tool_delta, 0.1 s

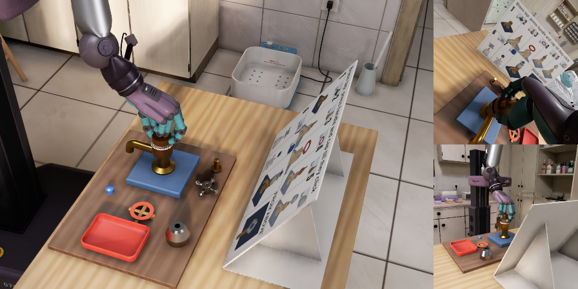R -100 817 913, -1 100 -1, 98 0 -21, 33, tips 15 21 125, 24 69 125, 5 70 126, -10 43 56, -22 42 51. Camera 946, 1 68 73, 100 -2 0

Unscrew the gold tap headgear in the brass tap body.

R498498498499501435485t499532490i498485496m500485494r500500500l500500500
